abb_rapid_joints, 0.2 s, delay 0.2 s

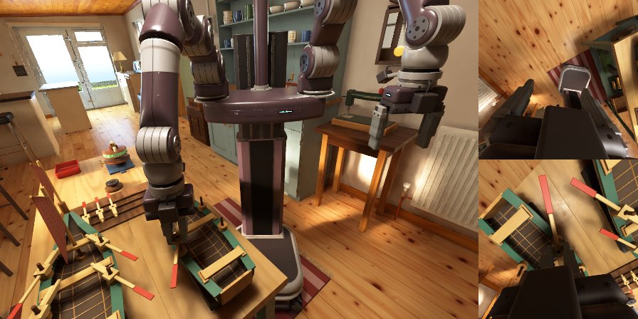R joints 3 56 11 82 -4 30 -12, 524 -220 150, 1 -4 -100, 22 -97 4, 21. L joints 16 19 14 111 0 36 -16, 404 288 309, 0 0 -100, 0 -100 0, 94. Torso joints 818. Base. Camera 872 -42 519, -89 -7 -46, -4 100 -6
T_ROB_R: MoveAbsJ [2.9,55.6,11.0,82.5,-4.3,30.0,-12.1], vmax, fine, tool0;
T_ROB_R: g_MoveTo 21.3;
T_ROB_L: MoveAbsJ [16.1,19.3,13.7,110.7,0.0,36.3,-16.2], vmax, fine, tool0;
T_ROB_L: g_MoveTo 94.0;
Set_torso [818.1];
Set_base [0.0,0.0,0.0];

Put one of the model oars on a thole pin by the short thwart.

T_ROB_R: MoveAbsJ [2.8,58.7,11.5,80.4,-4.5,28.4,-11.7], vmax, fine, tool0;
T_ROB_R: g_MoveTo 13.5;
